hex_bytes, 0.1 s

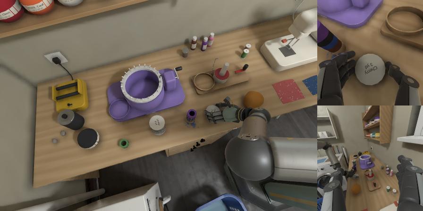R 713 371 521, -100 7 3, 3 1 100, 126, tips 0 -75 145, 23 74 147, 0 74 147, -23 74 147. L 237 802 301, -56 72 42, 71 16 68, 71, tips 0 45 145, 23 -43 147, 0 -43 147, -23 -43 147. Camera 834, -7 92 39, 100 7 0

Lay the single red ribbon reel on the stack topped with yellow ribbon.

8008008008008008000008008008008008008008008008008008008008008008008008008006F08008638018007E88008007E88008007E7800
